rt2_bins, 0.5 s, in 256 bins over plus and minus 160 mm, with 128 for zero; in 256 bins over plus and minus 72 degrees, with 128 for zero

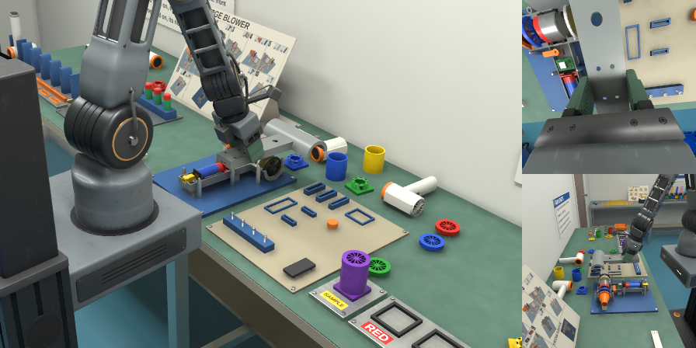R 414 14 138, 39 -4 -92, -10 -99 -1, 50. Base. Camera -519 -899 787, 64 60 -48, 70 -72 4

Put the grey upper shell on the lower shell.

0 116 198 109 128 128 128 139 128 128 128
